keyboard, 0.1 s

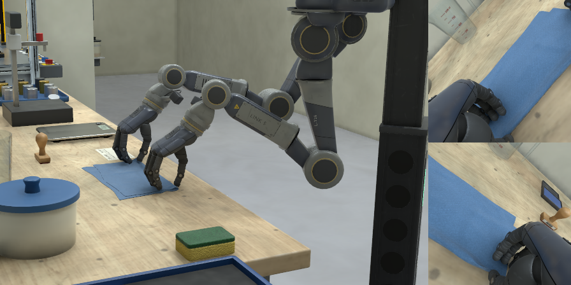R -202 485 1768, 1 100 0, -90 1 -43, 15, tips 16 35 122, 21 64 124, 4 67 124, -13 64 121, -28 66 110. L -103 485 1563, 2 100 0, 98 -2 18, 29, tips 15 -25 124, 21 -69 126, 4 -69 125, -13 -69 122, -28 -71 109. Camera 1401, 0 24 97, 100 -1 0

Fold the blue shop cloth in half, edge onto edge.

R> f1 z4 thumb 0 -1 0 middle 0 0 1 little 0 -1 0 L> f1
